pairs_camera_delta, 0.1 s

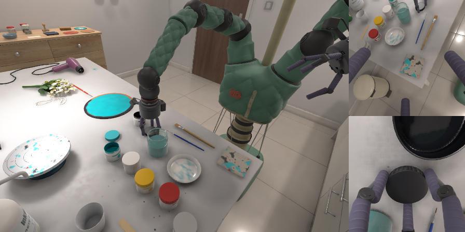R -101 64 729, -5 81 59, 4 -59 81, 56. L 342 -100 466, -81 46 38, -3 -67 74, 102. Camera 497, 5 -81 -59

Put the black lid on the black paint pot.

R: position x=+0 y=-2 z=-1 rotation rx=-0.1 ry=+0.0 rz=+0.0 grip=-19 | L: rotation rx=-0.1 ry=+0.0 rz=+0.0
